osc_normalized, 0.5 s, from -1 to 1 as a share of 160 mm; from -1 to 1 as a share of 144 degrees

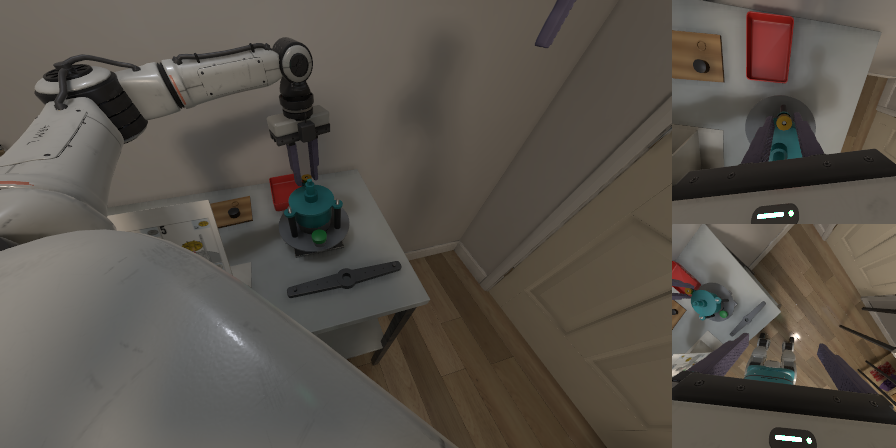R 439 -31 1335, 0 0 -100, 0 -100 0, 128. L 495 394 1001, 0 0 -100, 92 -40 0, 37. Base. Head 35 48. Camera 134 45 1364, 55 38 -74, 57 -82 0

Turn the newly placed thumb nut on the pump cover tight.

[0.000, 0.000, 0.000, 0.000, 0.000, 0.000, -1.00, -0.001, -0.001, -0.003, 0.000, 0.001, 0.379, 0.78, 0.000, 0.000, 0.000, 0.000, 0.000]
